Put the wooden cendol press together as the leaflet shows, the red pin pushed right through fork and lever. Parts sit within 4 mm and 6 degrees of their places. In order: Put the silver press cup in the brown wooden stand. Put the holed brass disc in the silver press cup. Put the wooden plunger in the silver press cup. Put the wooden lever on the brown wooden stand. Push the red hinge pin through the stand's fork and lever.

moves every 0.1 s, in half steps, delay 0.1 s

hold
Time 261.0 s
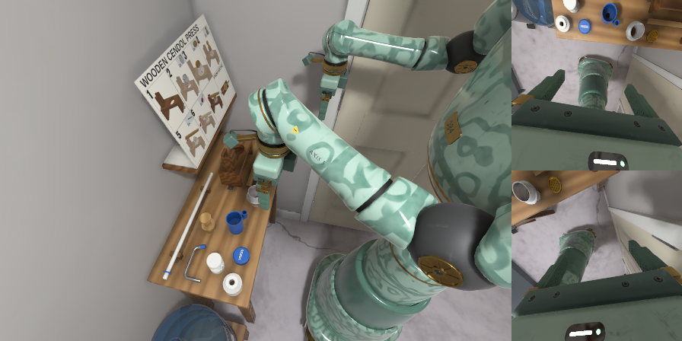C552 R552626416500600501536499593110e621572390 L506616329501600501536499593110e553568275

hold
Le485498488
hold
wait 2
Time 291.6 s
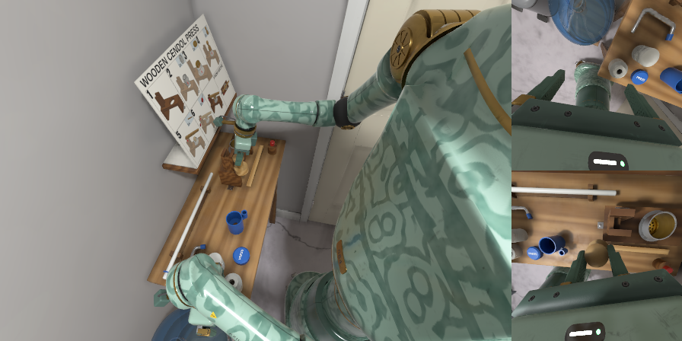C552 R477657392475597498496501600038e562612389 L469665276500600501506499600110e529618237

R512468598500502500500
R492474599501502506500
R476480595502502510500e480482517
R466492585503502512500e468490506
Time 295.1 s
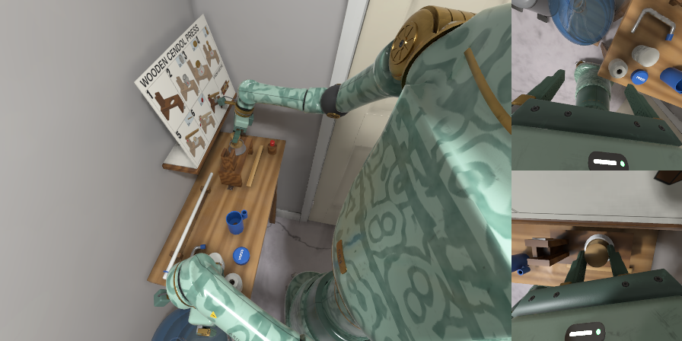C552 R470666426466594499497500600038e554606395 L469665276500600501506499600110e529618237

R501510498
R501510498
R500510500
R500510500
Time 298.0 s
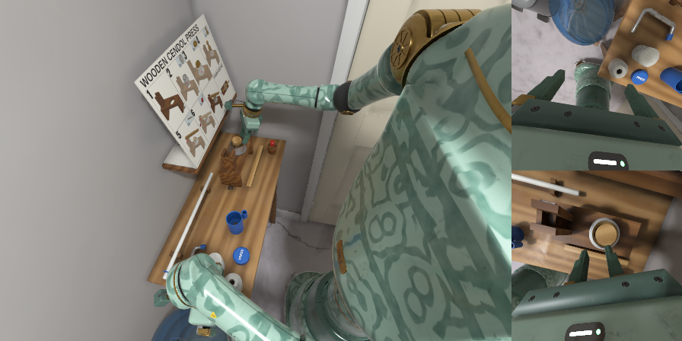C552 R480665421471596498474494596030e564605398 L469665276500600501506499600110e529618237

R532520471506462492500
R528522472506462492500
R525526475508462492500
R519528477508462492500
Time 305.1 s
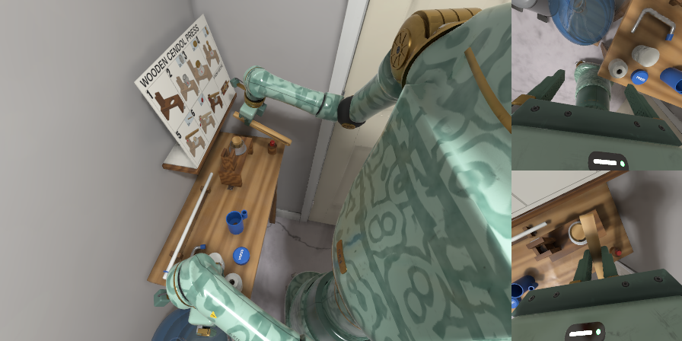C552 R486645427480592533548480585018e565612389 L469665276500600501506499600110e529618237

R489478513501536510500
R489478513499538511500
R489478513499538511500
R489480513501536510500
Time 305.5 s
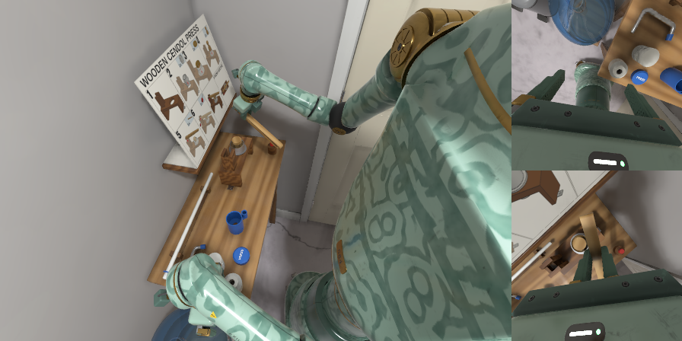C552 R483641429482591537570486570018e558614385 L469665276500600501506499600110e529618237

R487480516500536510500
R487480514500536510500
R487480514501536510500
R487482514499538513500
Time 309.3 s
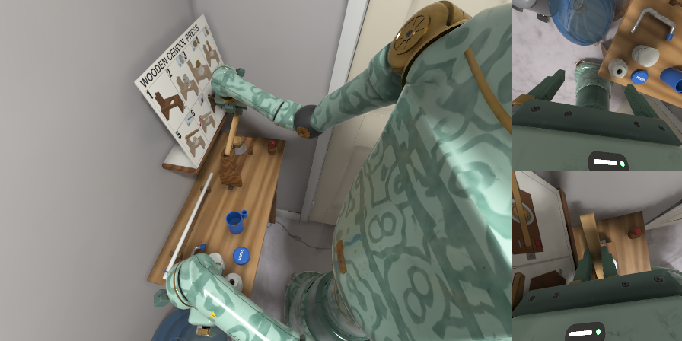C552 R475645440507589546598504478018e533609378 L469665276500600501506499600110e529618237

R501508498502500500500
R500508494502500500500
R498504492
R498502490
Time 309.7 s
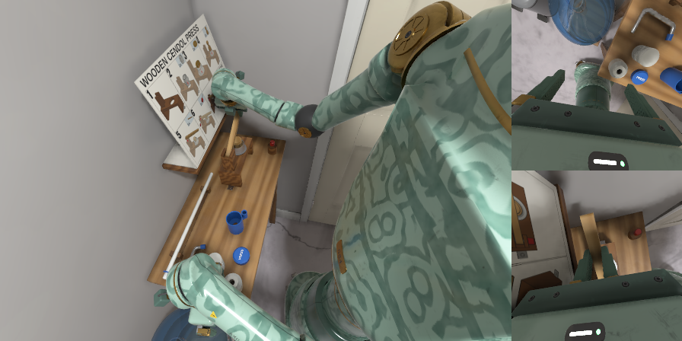C552 R475647440507588547598503478018e534610378 L469665276500600501506499600110e529618237

R498500490
R500498500
R500502500
hold
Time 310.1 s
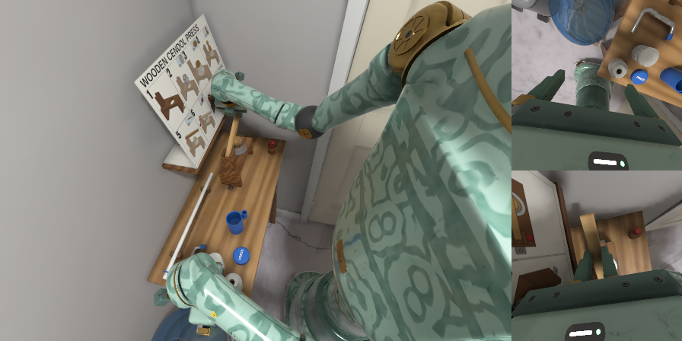C552 R475648439507588547598503478018e534610377 L469665277500600501506499600110e529618237

hold
hold
hold
R500502500500500502508
R500508502497498505500
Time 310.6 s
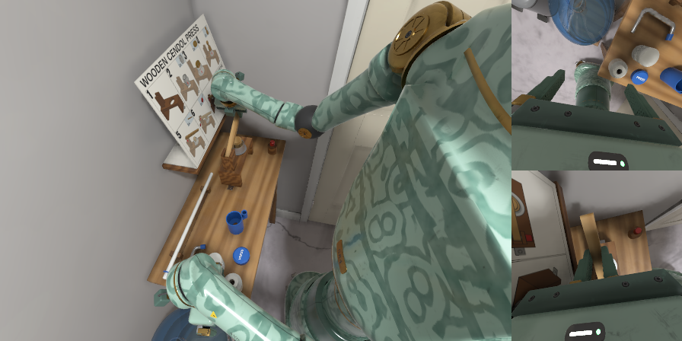C552 R475648439507588547598503478018e534610378 L469665276500600501506499600110e529618237

R501518506490498509500
R504530509483496513500
R505538511476496518508
R504544509472496519500
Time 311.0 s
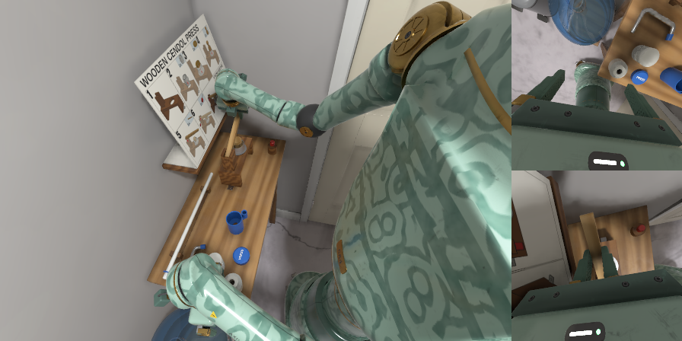C552 R475651441502591541598507479019e535610379 L469665276500600501506499600110e529618237

R502542510473498517500
R501538506477498514500
R501530504481500513500
R500526502483500513500
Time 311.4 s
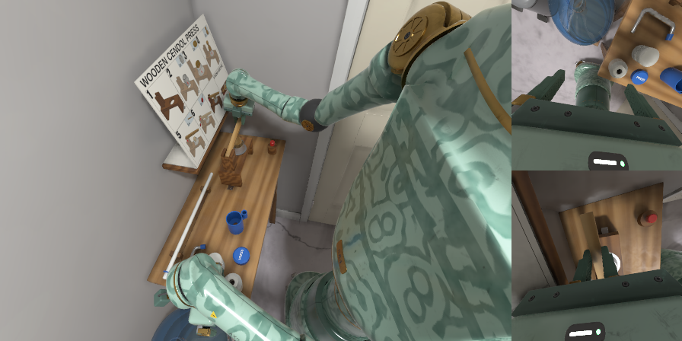C552 R476660443490597523597515479019e538608384 L469665276500600501506499600110e529618237

R500522502486500512508
R500518500490500509500
R500514500492500508500
hold
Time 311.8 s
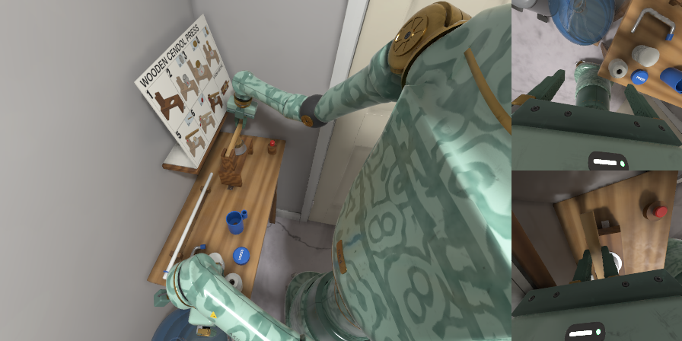C552 R476666443483598512595520477019e538607386 L469665276500600501506499600110e529618237

hold
hold
R502500500500500500515
hold
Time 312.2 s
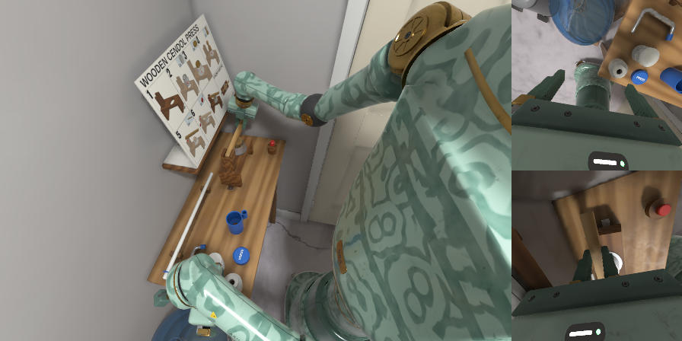C552 R476666443480598510595521477019e538607387 L469665276500600501506499600110e529618237

hold
hold
R504490499
R510472498500498500500
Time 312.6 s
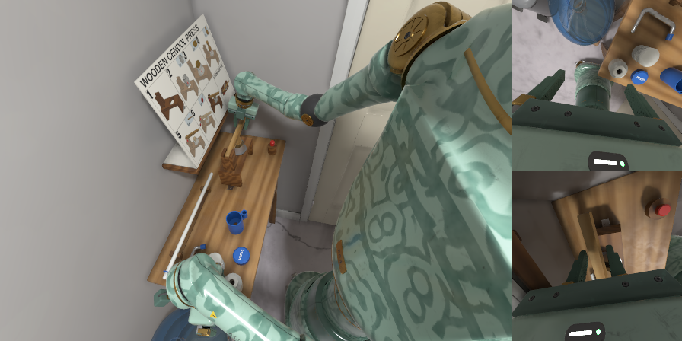C552 R476667443480598510595521477034e538607387 L469665276500600501506499600110e529618237

R526466496499492496508
R546474495499486494500
R565494494498478490500
R578516497497470486500
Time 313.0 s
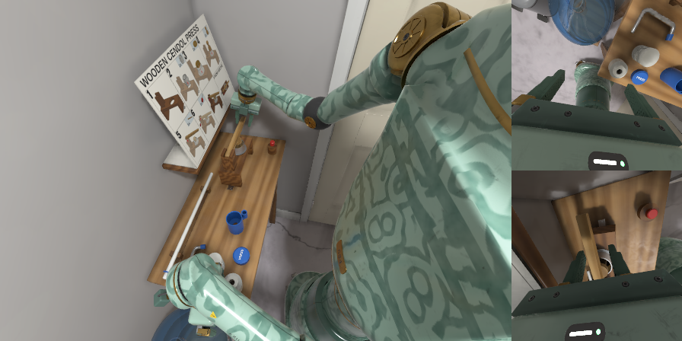C552 R481661442482598508596519482042e542609385 L469665276500600501506499600110e529618237

R581534500497466486500e552510512
R577546501499464486500e551506514
R573554502498464484500e543502514
R571558503496466484500
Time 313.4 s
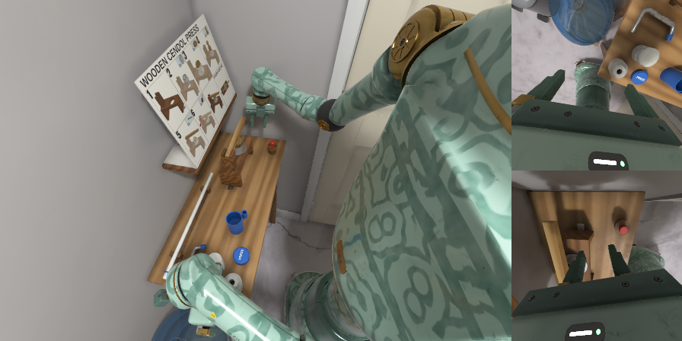C552 R496667442490599504599510505042e552612387 L469665276500600501506499600110e529618237

R561552503497470486500
R546540503498476490500
R529524501499486494500
R514512499
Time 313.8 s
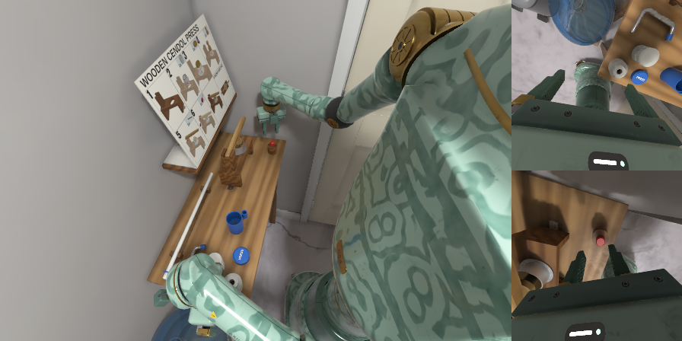C552 R509678443499600501597501526042e558612389 L469665276500600501506499600110e529618237

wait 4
R500498500
hold
hold
R498520500500498500500
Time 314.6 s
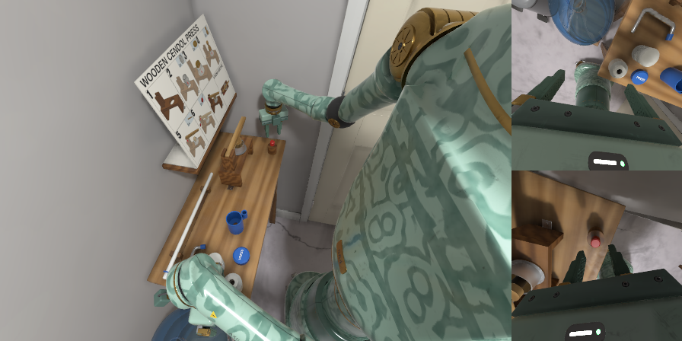C552 R510679443500600500596500528042e558611390 L469665276500600501506499600110e529618237

R498540500
R498550500
R498546500
R498540500
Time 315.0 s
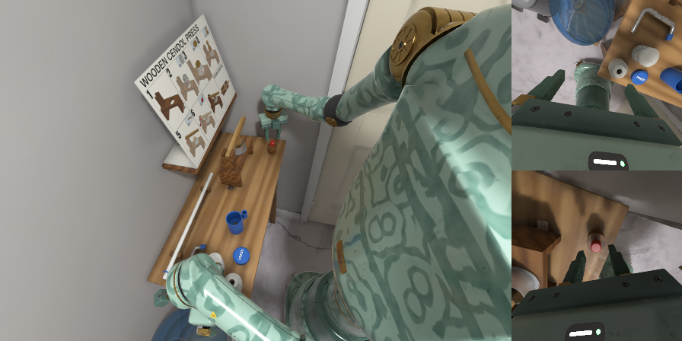C552 R510686443500600500596500529042e555610390 L469665276500600501506499600110e529618237

R500534498502498501500
R500520498
R500506500500500500500
hold
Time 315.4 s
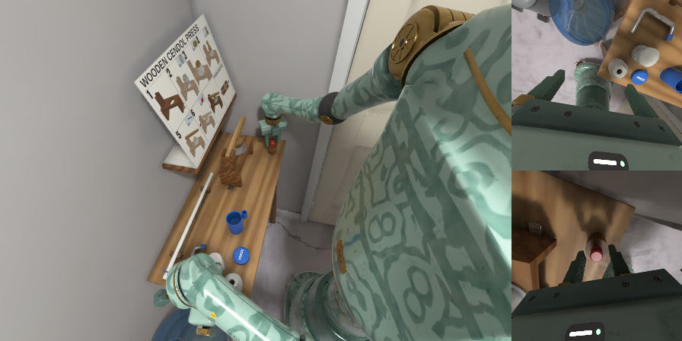C552 R510693443500600501595500530042e552609391 L469665276500600501506499600110e529618237

hold
hold
R501500498500500500460
R501500498500500500460
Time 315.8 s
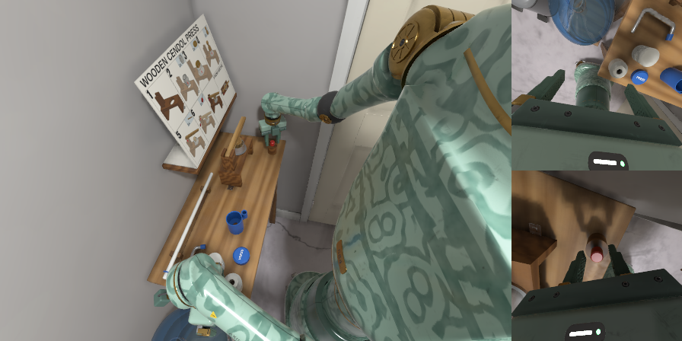C552 R509693443500600500596500529042e551609391 L469665276500600501506499600110e529618237

R500500500500500500466
hold
hold
hold
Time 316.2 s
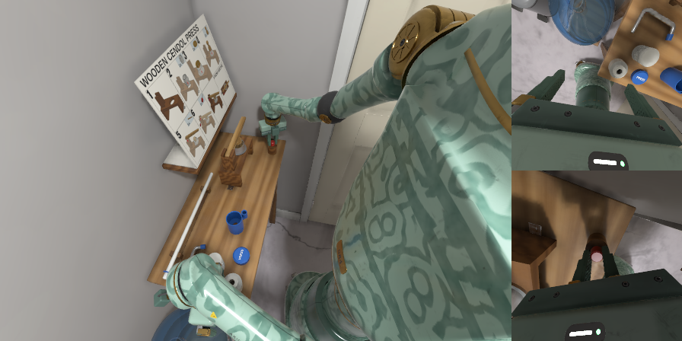C552 R510693443500600500596500529020e551609391 L469665276500600501506499600110e529618237

R500478500
R500456498
R501444498502498501500
R501442496502496501500
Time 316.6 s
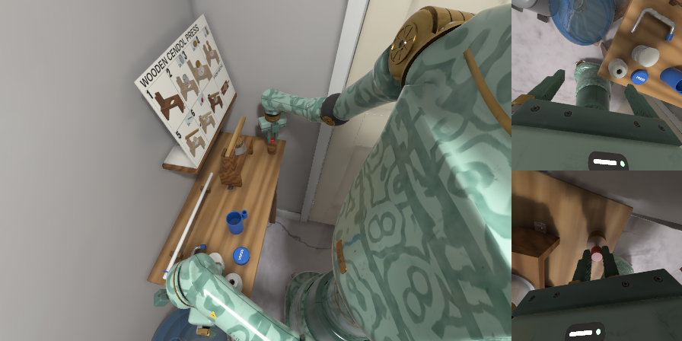C552 R509688443500600501596500530020e554610391 L469665276500600501506499600110e529618237

R498448490508492506500
R496456484515488511500
R494468477522482513500
R494476475524480515500
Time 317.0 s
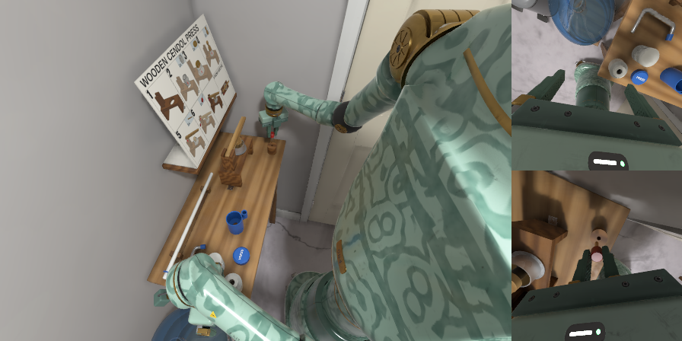C552 R509678441494599509593502536020e563614387 L469665276500600501506499600110e529618237

R491484473527478516500
R491490473527478518500
R489492472527476518500
R491492471525476516500
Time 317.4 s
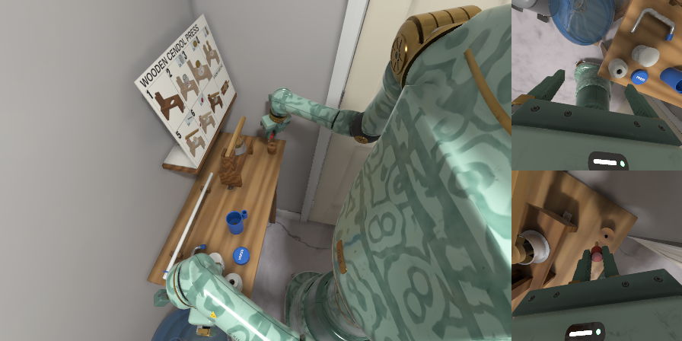C552 R507675436480595525586504551020e575618380 L469665276500600501506499600110e529618237

R491492473525478516500
R491494473527478516500
R489494474527478518500
R491496471527478518500
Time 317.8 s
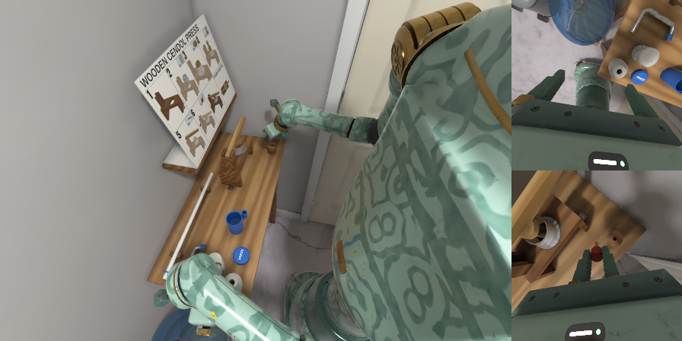C552 R505673430465586538576503565020e586618374 L469665276500600501506499600110e529618237

R491494471527478518500
R490494469527478516500
R491492471527478516500
R490494469525478518500
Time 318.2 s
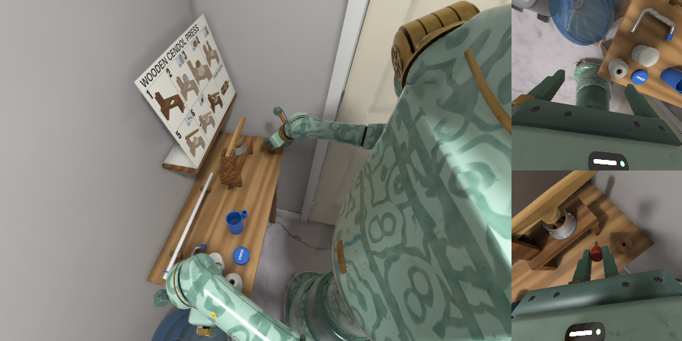C552 R503672424448572546564498576020e595618368 L469665276500600501506499600110e529618237

R490492469525478518500
R490492468527478518500
R490492469527478516500
R490492468527478516500
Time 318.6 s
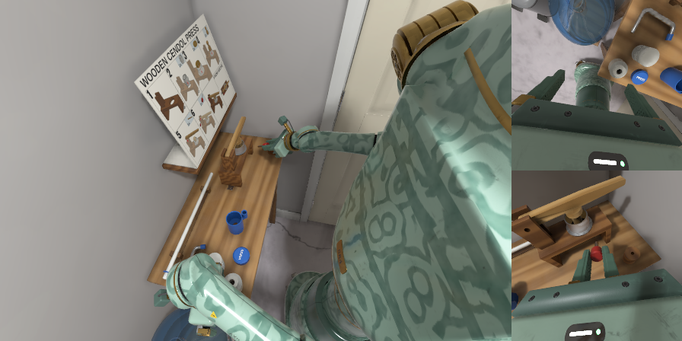C552 R501671417433556548552490585020e600617362 L469665276500600501506499600110e529618237

R492494467527478518500
R492492467527478518500
R492492467527478518500
R490492468527478516500
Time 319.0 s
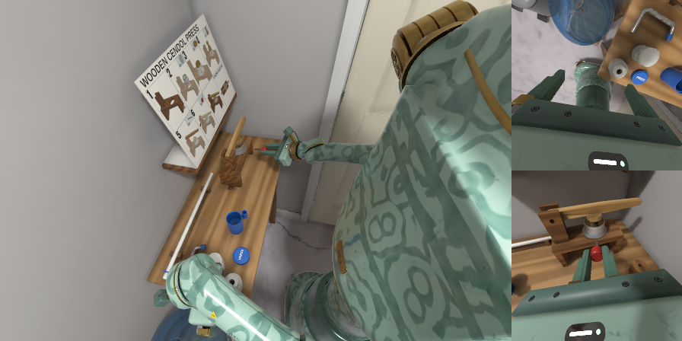C552 R499669411419538545540478589020e601618354 L469665276500600501506499600110e529618237

R487492466527478516500
R487490466525478518500
R485490467525478518500
R483492465527478518500
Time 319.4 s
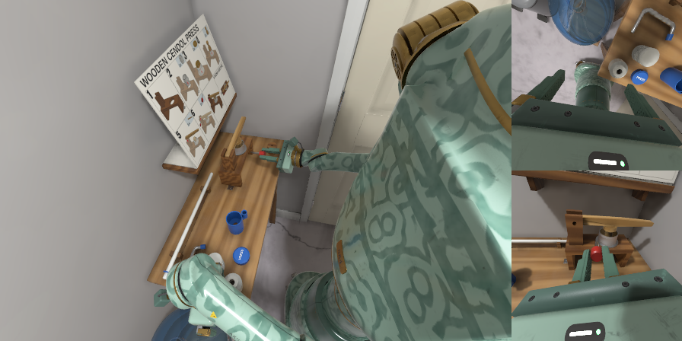C552 R497668403409520537529466589020e599620348 L469665276500600501506499600110e529618237

R474492469527478516500
R466492473525480516500
R458494482519484512500
R459496492512490507500
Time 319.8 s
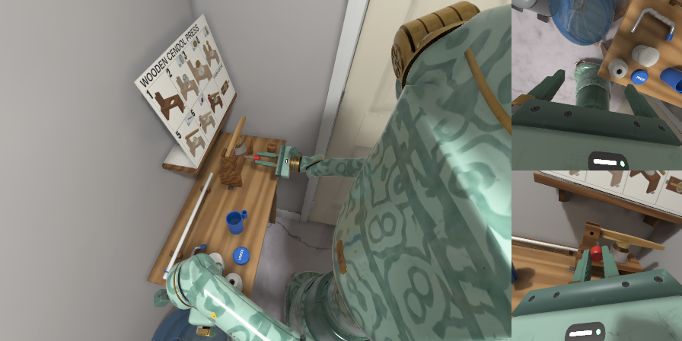C552 R491667397403503526521452585020e593622348 L469665276500600501506499600110e529618237

R473498499505494503500
hold
hold
hold
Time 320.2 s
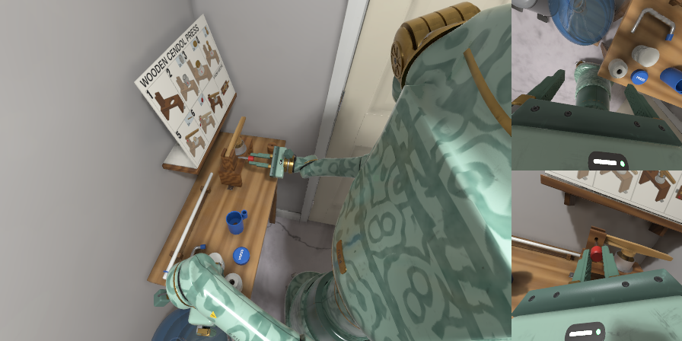C552 R486667397402500522519450584020e588623351 L469665276500600501506499600110e529618237

R500498500
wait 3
R498500499
R494498500
R490498500
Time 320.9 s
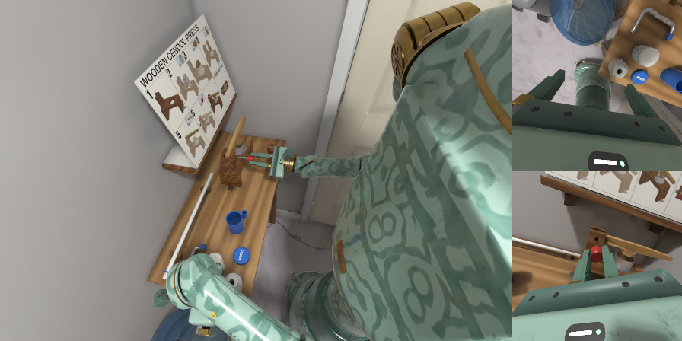C552 R486666397402500522519450584020e588623351 L469665276500600501506499600110e529618237

R488498501
R488498501
R490498500
R490498502
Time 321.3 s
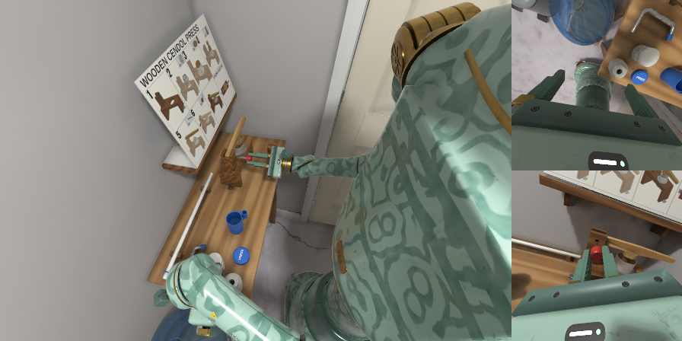C552 R484666397402500522519450584020e586624351 L469665276500600501506499600110e529618237

R488498503
R488500503
R488500503
R490500502
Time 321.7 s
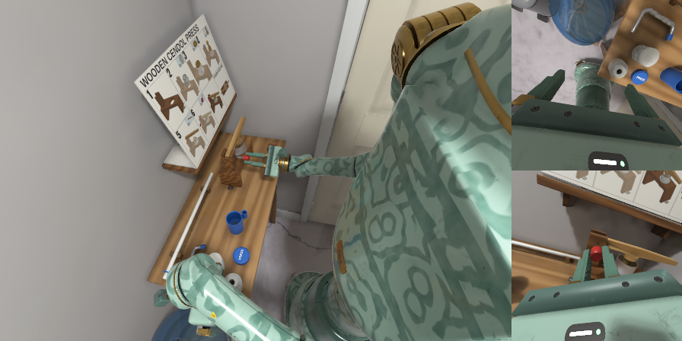C552 R481666397402500522519450584020e585624352 L469665276500600501506499600110e529618237

R488498503
R488500503
R488500503
R490500502
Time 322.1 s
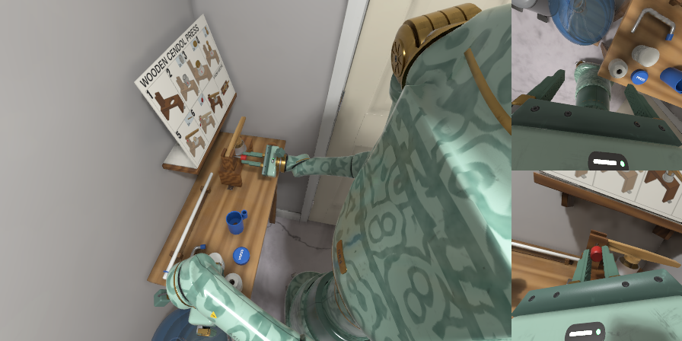C552 R479666398402500522519450584020e582624353 L469665276500600501506499600110e529618237

R490498502
R488498503
R488500501
R488500501
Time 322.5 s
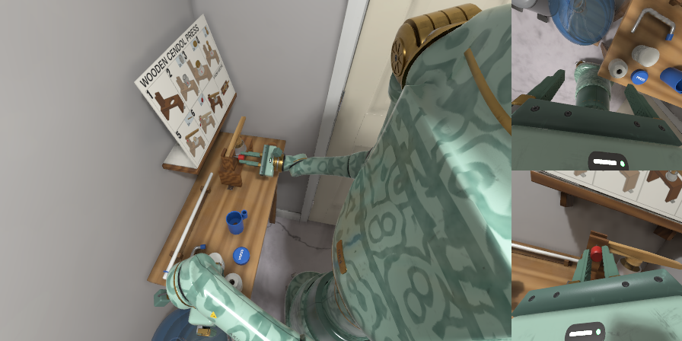C552 R477666399402500522519450584020e580625354 L469665276500600501506499600110e529618237

R490498502
R488498503
R488500503
R488500503
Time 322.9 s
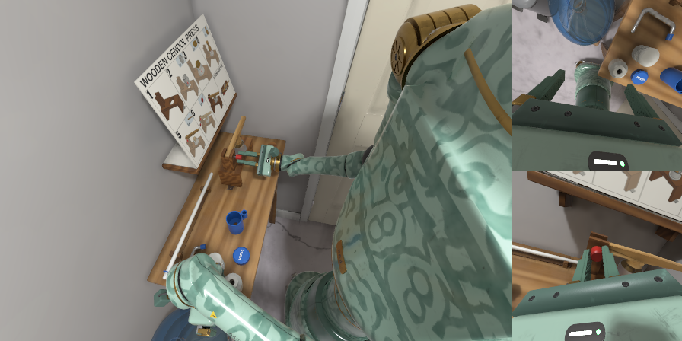C552 R474666399402500522519450584020e578625354 L469665276500600501506499600110e529618237

R490500502
R488498501
R488498501
R490498501
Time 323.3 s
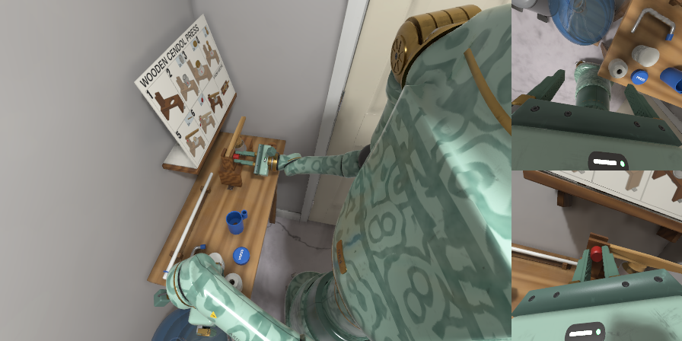C552 R472666400402500522519450584020e576625355 L469665276500600501506499600110e529618237

hold
hold
R498500500
hold
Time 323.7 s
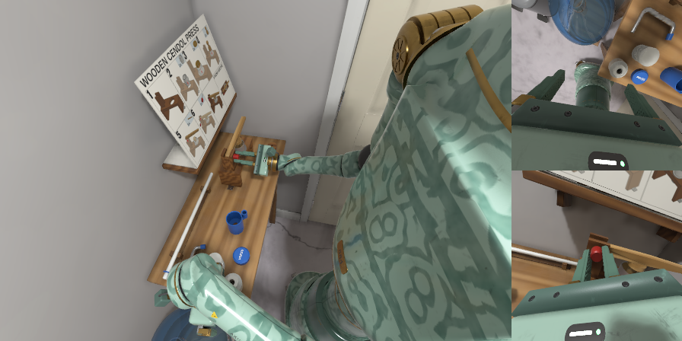C552 R472666400403500523519450584020e576625355 L469665276500600501506499600110e529618237

hold
hold
R500500500
hold
hold
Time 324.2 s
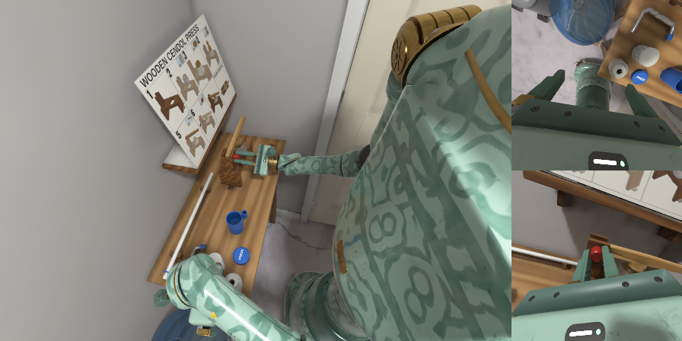C552 R472666400402500522519450584020e576625355 L469665276500600501506499600110e529618237

hold
R500498500500500500526
hold
hold
hold
